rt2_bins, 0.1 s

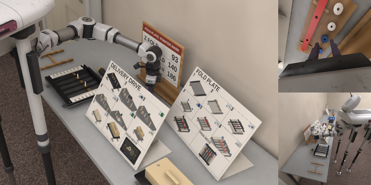R 652 -372 841, 0 0 -100, 93 36 0, 36. Base. Camera -598 -1050 1909, 69 41 -60, 53 -84 3

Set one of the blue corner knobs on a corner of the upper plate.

0 128 128 123 128 128 124 172 128 128 128
